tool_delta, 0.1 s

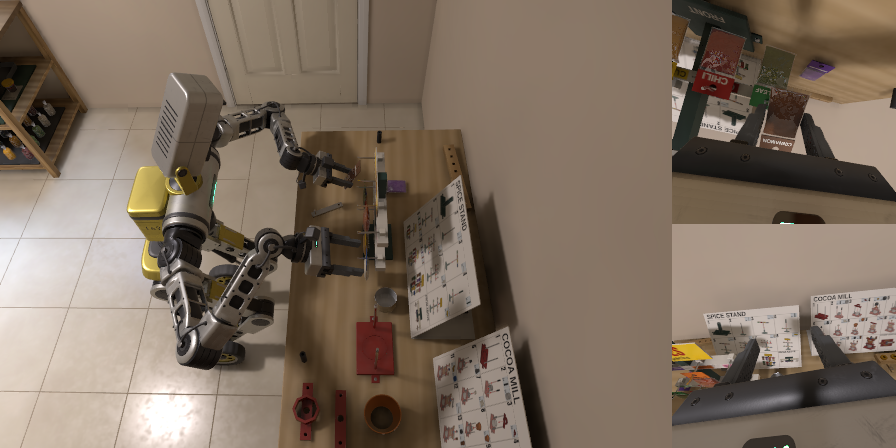R 12 978 539, 93 36 1, 5 -11 -99, 72. L -4 1251 993, 87 49 -2, 0 4 100, 49. Base. Camera 1402, -3 84 54, 100 4 0

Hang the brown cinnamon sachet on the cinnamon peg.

R500500500 L481484495501482502498 B500500500
